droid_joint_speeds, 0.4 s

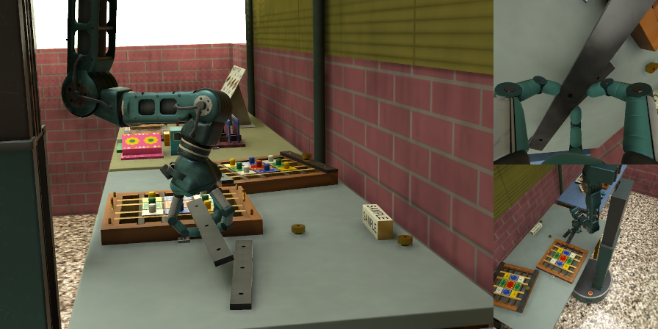R joints 32 -15 107 -10 -113 -38, 257 -93 59, 29 9 -95, 96 2 29, 41, tips 0 -33 137, 23 13 136, -24 14 136. Torso joints 829. Base. Camera 104 -1409 438, 16 97 -19, 98 -17 -3

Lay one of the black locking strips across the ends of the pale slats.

[-0.95, -0.11, 0.07, 0.55, 0.00, 1.06, 0.82, 0.000, 0.000, 0.000, 0.003, -0.002, 0.000, -0.002, 0.000, 0.001, 0.000, 0.000, 0.000, 0.000]
